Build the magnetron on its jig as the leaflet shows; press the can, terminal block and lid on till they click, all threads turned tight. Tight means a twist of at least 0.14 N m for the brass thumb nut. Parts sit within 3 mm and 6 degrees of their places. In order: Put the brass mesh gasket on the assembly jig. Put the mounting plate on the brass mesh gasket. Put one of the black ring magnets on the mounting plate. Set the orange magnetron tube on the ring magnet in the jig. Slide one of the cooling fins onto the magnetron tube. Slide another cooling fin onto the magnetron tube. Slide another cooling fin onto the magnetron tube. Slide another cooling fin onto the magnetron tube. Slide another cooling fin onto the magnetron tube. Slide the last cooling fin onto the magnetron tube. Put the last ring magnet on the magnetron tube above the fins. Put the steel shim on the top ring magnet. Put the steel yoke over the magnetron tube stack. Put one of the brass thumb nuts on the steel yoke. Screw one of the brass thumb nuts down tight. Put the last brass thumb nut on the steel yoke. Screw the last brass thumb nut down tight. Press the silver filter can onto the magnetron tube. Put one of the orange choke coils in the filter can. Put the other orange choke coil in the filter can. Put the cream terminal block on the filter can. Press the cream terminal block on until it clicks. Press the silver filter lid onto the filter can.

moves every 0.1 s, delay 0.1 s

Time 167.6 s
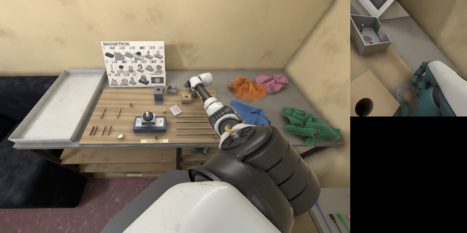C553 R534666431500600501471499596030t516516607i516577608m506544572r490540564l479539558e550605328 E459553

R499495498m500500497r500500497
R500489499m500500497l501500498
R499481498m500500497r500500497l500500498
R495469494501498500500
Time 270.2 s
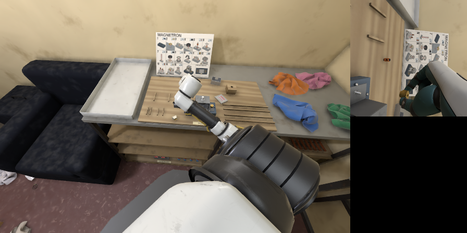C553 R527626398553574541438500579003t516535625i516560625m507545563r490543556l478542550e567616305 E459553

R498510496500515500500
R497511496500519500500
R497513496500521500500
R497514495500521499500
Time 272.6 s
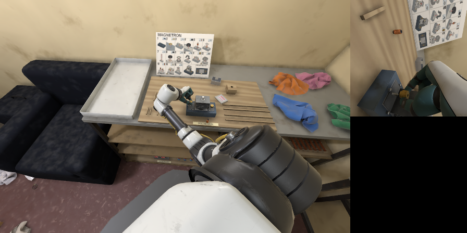C553 R527645392567574494509500600002t515535624i516560625m507545563r490543556l478542550e532625304 E459553

R500498498
R500498498501500499500t503517494
R500499498
R500499498501500499500
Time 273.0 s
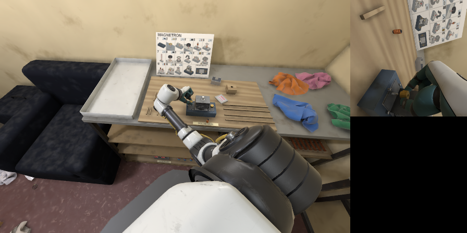C553 R527645392567574495509499600002t515535624i516560625m507545563r490543556l478542550e532625303 E459553

R501499498501500499500
R500499498501500498500
R500500498
R500500498
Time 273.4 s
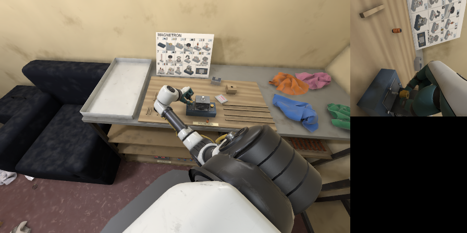C553 R527646391569573495509498600002t515535624i516560625m507545563r490543556l478542550e532625303 E459553

R500502498
R500504499
R499507499
R499508499
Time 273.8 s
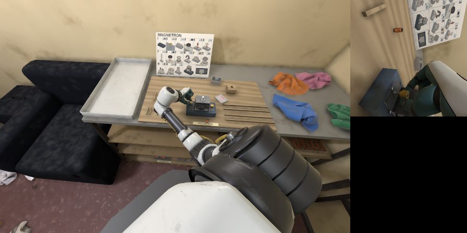C553 R527647391569572496509498600002t515535624i516560625m507545563r490543556l478542550e532625302 E459553

R500506498
hold
hold
R500499499t501513496i502486495
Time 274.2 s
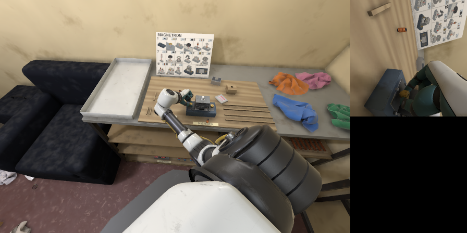C553 R527650391569572496509498600004t515534625i516560626m507545563r490543556l478542550e532626302 E459553

Rt501504499i501495499
Rt500499500i500501500
Rt500497500i500503500
Rt500495500i499505500
Rt500494500i499505500m500499505r500498504l500499503
Rt500496500i500503500m500499504r500499504
Rm500499508r500498507l501498506
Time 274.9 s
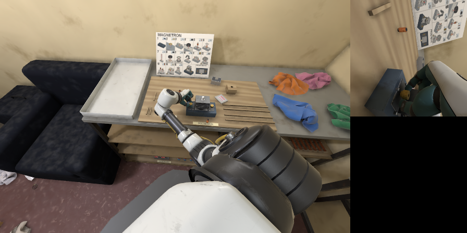C553 R527650391569572495509498600011t515529625i515566626m507544565r490542558l478541552e532626302 E459553

R499498499i500499500l500499503
R494498500499500502500r500500504
R489498499498500503500m499500502r500500502l500500502
R488497490498500503500m499500502r500500502
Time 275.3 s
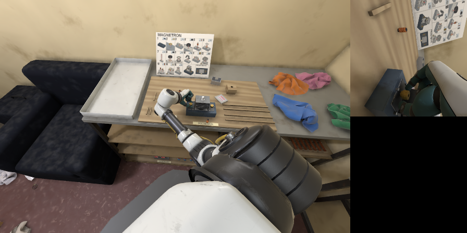C553 R526650391568573495509499600012t515528625i515566626m507543571r490541563l478540556e530625302 E459553

R493498481
R502498488m500500502r500500502l501500502
R511499500
R519499503i500494499
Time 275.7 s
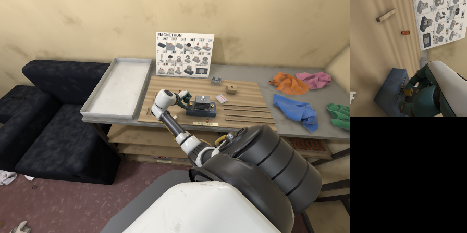C553 R524649388566575494508500600014t515528625i515569626m506543573r490541566l479539558e532626300 E459553

R522499500i500495499m500501501r500499500
R517499508t500501500
R507498519i501494499
R493498517i500499500
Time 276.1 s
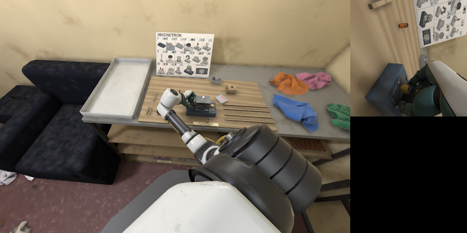C553 R530650391566575494509501600011t516528625i515564625m506544574r490540566l479539559e536625303 E459553

R485498509i500501500
R481498507
R483497508i499502500
R487497488t504508498
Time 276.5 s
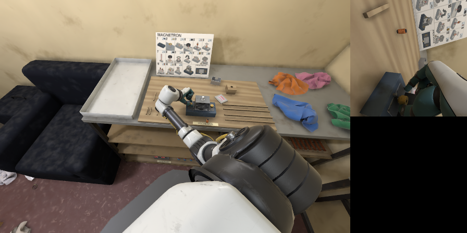C553 R526650395566574493509501600019t512520626i516564625m506544575r490540566l479539559e529623306 E459553

R493498467t503511498
R502500472
R511498493t500501500
R518498502t499499500i500497499
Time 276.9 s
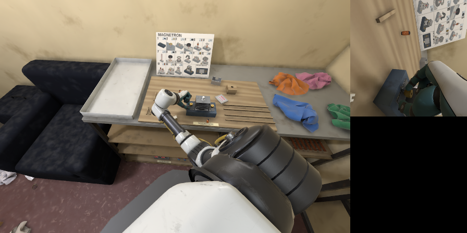C553 R524650388566575494508500600011t516530624i515568626m506544575r490540566l479539559e532626300 E459553

R522499501i500497500
R518499508i500495499
R508498519t500499500i501494499
R494497517i500499500
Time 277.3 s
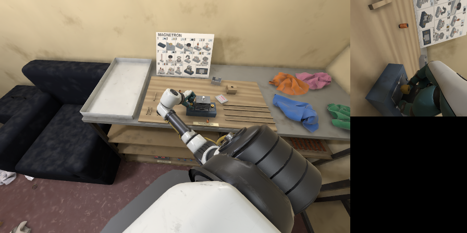C553 R530650391566575494509501600011t516529624i515565625m506544574r490540566l479539559e536625303 E459553

R484498509
R481498507t500501500
R483498508t502504500
R487498488t504508500
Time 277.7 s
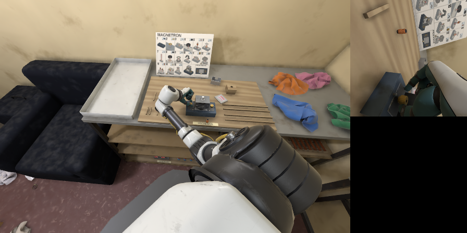C553 R526650395566574493509501600019t512520625i515565626m506544574r490540566l479539559e529623306 E459553

R493498467t503511499
R503499472
R511497493t500501500
R518498502t500499500
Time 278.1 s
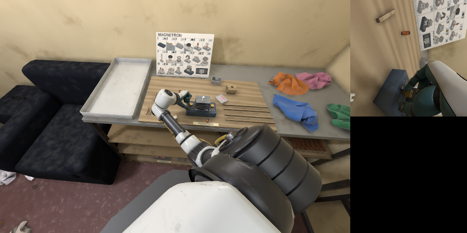C553 R524649388566575494508500600011t516530624i515568626m506544575r490540566l479539559e532626300 E459553

R522499501t499498500i499497499
R518500508
R508498518i500495499
R494497517i500499500
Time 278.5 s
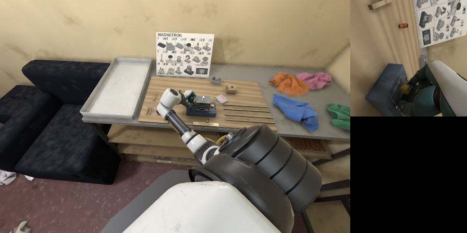C553 R530650391566575494509501600011t516528625i515565625m506544574r490540566l479539559e536625303 E459553

R485498509
R481499508i500501500
R482498508
R487497488t504508499
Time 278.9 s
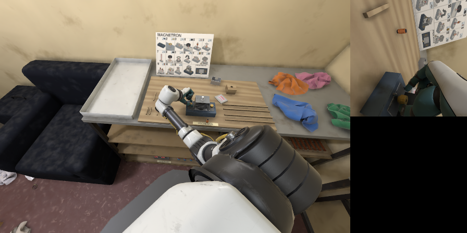C553 R526650395566574493509501600020t512520625i515565625m506544574r490540566l479539559e529623306 E459553

R492498467t504512498
R503499472t502507499
R511498493t500501500
R518498502t499498501
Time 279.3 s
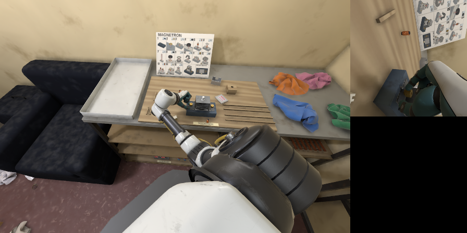C553 R524649388566575494508500600011t516531624i515569626m506544575r490540566l479539559e532626300 E459553

R521499501i499497500
R518499508i499495499
R508498519i500494499
R494498517i500499500
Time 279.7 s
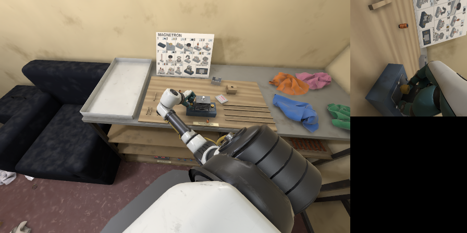C553 R530650391566575494509501600012t516528625i515565625m506544574r490540566l479539559e536625303 E459553

R485498509t499501499
R481498507
R483498508
R487497488t503508499
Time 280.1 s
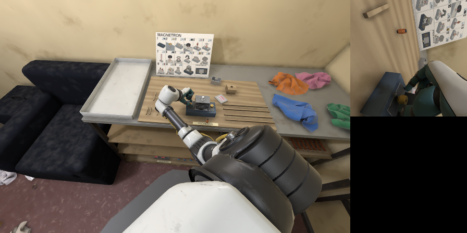C553 R526650395566574493509501600019t512520625i515565626m506544574r490540566l479539559e529623306 E459553

R493498467t503511498
R502499472
R511498492t500501500
R518498502t499498501
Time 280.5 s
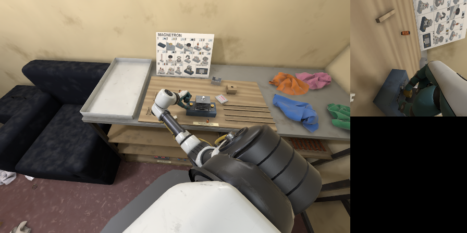C553 R524649388566575494508500600011t516531624i515568626m506544575r490540566l479539559e532626300 E459553

R522499499
R517499496i500495499
R508498496i500494499
Ri500497499
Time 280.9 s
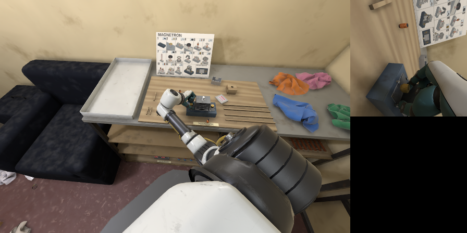C553 R530650388566575494509501600012t515528625i515566626m506544575r490540566l479539559e537626300 E459553

hold
hold
R501499512
R501499521
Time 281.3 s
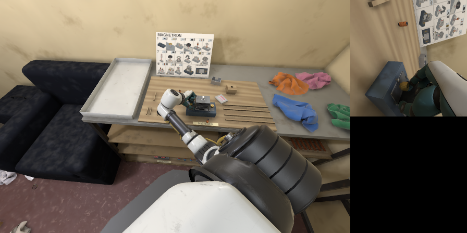C553 R530650388566575494509501600011t515528625i515565625m506544574r490540566l479539559e537626301 E459553

R494498518501500499500
R486498510t501509498i500501500
R481497510t502515498
R484499508t501506499
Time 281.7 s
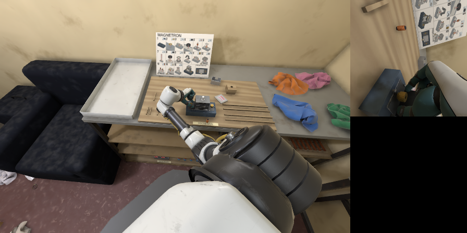C553 R527650394567574494509500600016t513524625i515564625m506544574r490540566l479539559e531624305 E459553

R487497488t503508499
R492498467t503512498
R502499471
R511498492t500501500
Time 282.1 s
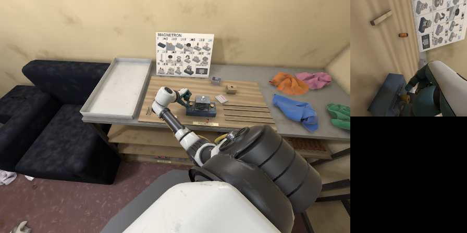C553 R524650388567574495508500600010t516530624i515567625m506544575r490540566l479539559e531627299 E459553

R519499502t500498501i500496500
R522500501t499497501i499496500
R518499508i499494499
R508498518i500494499
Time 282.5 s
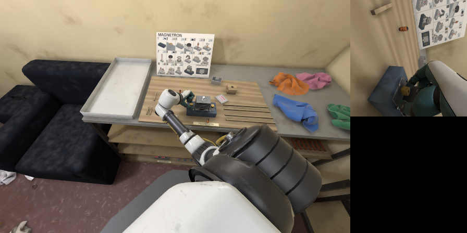C553 R530650388567574494508500600011t515529625i515567626m506544574r490540566l479539559e537626300 E459553

R494497517i500499500
R485498509
R481498508i500502500
R483498508t502503499
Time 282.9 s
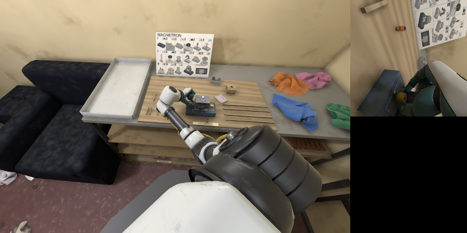C553 R527650394567574494509500600015t513524625i515564625m506544574r490540566l479539559e531624305 E459553

R487498488t504507499
R492498467t504511498
R503499472
R511498493t500501500
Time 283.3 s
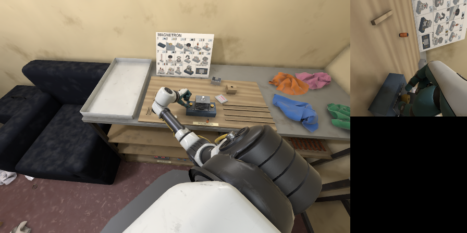C553 R523650388567574495508500600011t516529624i515567625m506544575r490540566l479539559e531627299 E459553

R519499502t499499500
R522499501i499496500
R519499508t499499500i499494499
R508498518i500494499
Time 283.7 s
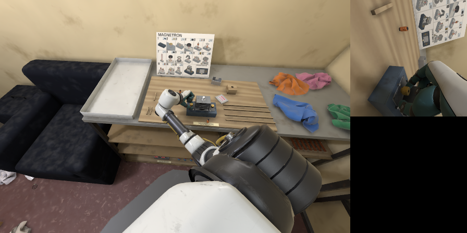C553 R530650388567574494508500600012t515529624i515567626m506544575r490540566l479539559e537626300 E459553

R494498517i500499500
R485498509i499502500
R481498508i500502500
R483498508
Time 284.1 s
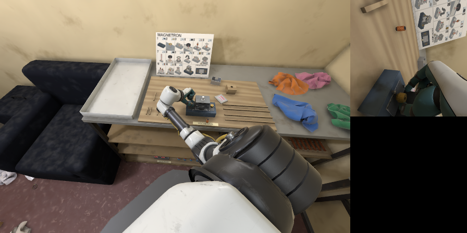C553 R527650394567574494509500600014t513525625i515564625m506544575r490540566l479539559e531624305 E459553

R487497488t504507499
R492498467t504511499
R502499472t502507499
R511498493t500501500
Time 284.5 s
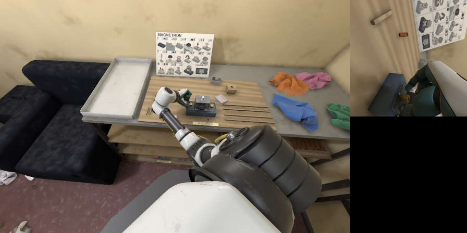C553 R524650388567574495508500600012t516529624i515567625m506544575r490540566l479539559e531627299 E459553

R519499502
R522499501t499498500i499496500
R518499508i499494499
R508498518i500494499
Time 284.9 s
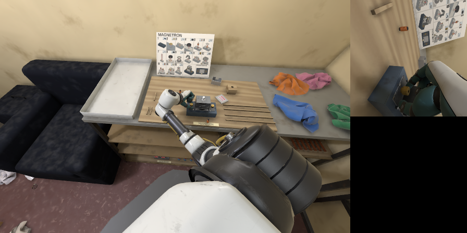C553 R530650388567574494509500600012t515529624i515567626m506544575r490540566l479539559e537626300 E459553

R494498517i500499500
R485498510
R481498508i500502500
R483498507t502503500i500501500
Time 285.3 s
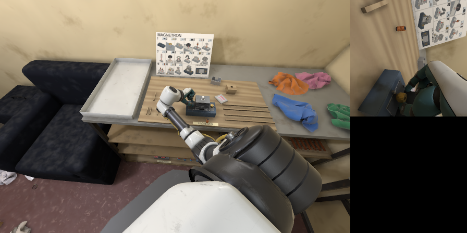C553 R527650394567574494509500600015t513524625i515564625m506544574r490540566l479539559e531624305 E459553

R487497488t504507499
R492498467t504511499
R502499473
R511498492t500501500
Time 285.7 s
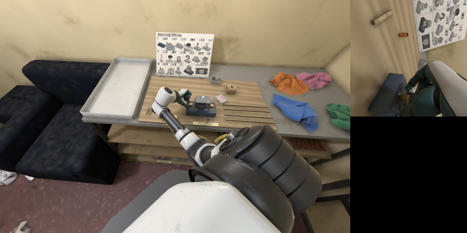C553 R524650388567574495508500600011t516529624i515567626m506544575r490540566l479539559e531627299 E459553

R519499502t499499500
R522499501t499498500i499496499
R518499508i499494499
R508498518i500494499
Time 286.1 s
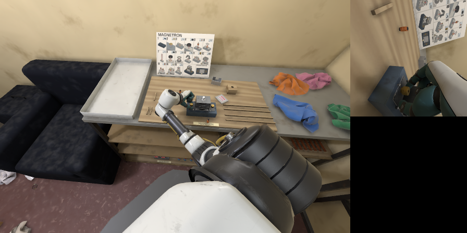C553 R530650388567574494508500600012t515529624i515567625m506544575r490540566l479539559e537626300 E459553

R494498517i500499500
R485498510
R481498508
R483498507
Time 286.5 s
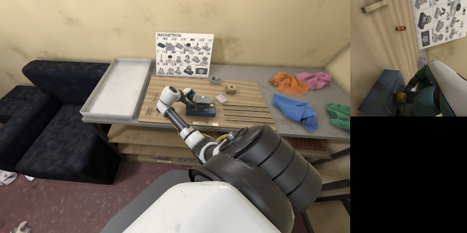C553 R527650394567574494509500600015t513524625i515564625m506544574r490540566l479539559e531624305 E459553

R487497488t503507499i500501500
R492498467t503511499
R502499472
R511498493t501501500
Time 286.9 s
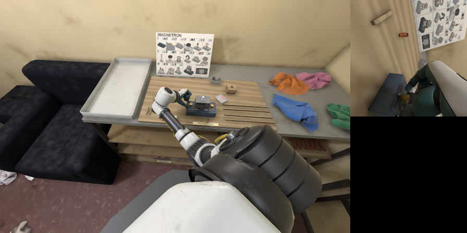C553 R523650388567574495508500600012t515529624i515567625m506544575r490540566l479539559e531627299 E459553

R519499502t500499500
R522499499i499496500
R517499495i499494499
Rt500499500i500493499
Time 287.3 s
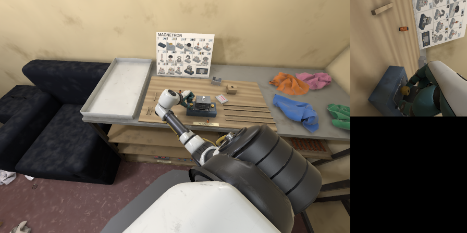C553 R530650388567574494508500600012t515529624i515568626m506544575r490540566l479539559e537626299 E459553

hold
hold
hold
R502499512i500496499
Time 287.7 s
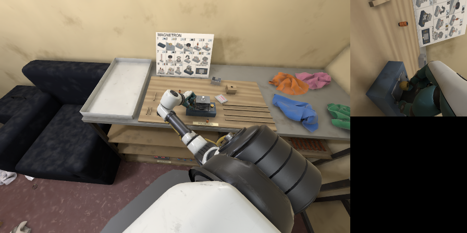C553 R530650388567574494509500600012t515528624i515566625m506544574r490540566l479539559e537626299 E459553

R502499523500501501500
R494499519i500499500
R485499511t500509499i500501501
R480498510t501516498i499502501
